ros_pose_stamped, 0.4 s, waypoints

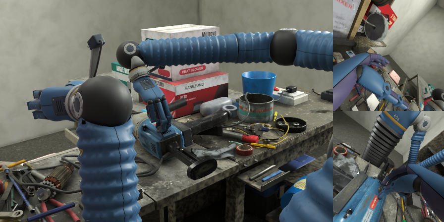R 717 102 117, -5 -13 -99, -98 20 2, 24, tips 15 21 144, 23 59 142, 6 60 142, -9 32 70. L 597 398 313, 78 -61 -17, -59 -79 15, 116, tips 15 27 139, 23 -111 142, 6 -111 142, -11 -111 137. Camera -88 666 510, 76 -56 -33, -60 -80 -4
right_pose: {position: {x: 0.7167, y: 0.1020, z: 0.1172}, orientation: {x: 0.633, y: -0.771, z: 0.034, w: 0.060}}
right_gripper: {position: 0.0235}
right_thumb: {thumb_x: 0.0146, thumb_y: 0.0209, thumb_z: 0.1445}
right_index: {index_x: 0.0234, index_y: 0.0589, index_z: 0.1425}
right_middle: {middle_x: 0.0059, middle_y: 0.0600, middle_z: 0.1420}
right_ring: {ring_x: -0.0090, ring_y: 0.0315, ring_z: 0.0702}
left_pose: {position: {x: 0.5967, y: 0.3980, z: 0.3126}, orientation: {x: 0.740, y: -0.194, z: 0.591, w: 0.255}}
left_gripper: {position: 0.1162}
left_thumb: {thumb_x: 0.0151, thumb_y: 0.0268, thumb_z: 0.1388}
left_index: {index_x: 0.0231, index_y: -0.1109, index_z: 0.1422}
left_middle: {middle_x: 0.0060, middle_y: -0.1108, middle_z: 0.1421}
left_ring: {ring_x: -0.0105, ring_y: -0.1115, ring_z: 0.1375}

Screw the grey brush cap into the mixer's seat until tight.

right_pose: {position: {x: 0.7168, y: 0.1017, z: 0.1166}, orientation: {x: 0.530, y: -0.845, z: 0.044, w: 0.056}}
right_gripper: {position: 0.0185}
right_thumb: {thumb_x: 0.0148, thumb_y: 0.0243, thumb_z: 0.1446}
right_index: {index_x: 0.0237, index_y: 0.0548, index_z: 0.1419}
right_middle: {middle_x: 0.0069, middle_y: 0.0569, middle_z: 0.1422}
right_ring: {ring_x: -0.0090, ring_y: 0.0312, ring_z: 0.0695}
left_pose: {position: {x: 0.5968, y: 0.3984, z: 0.3133}, orientation: {x: 0.740, y: -0.194, z: 0.592, w: 0.254}}
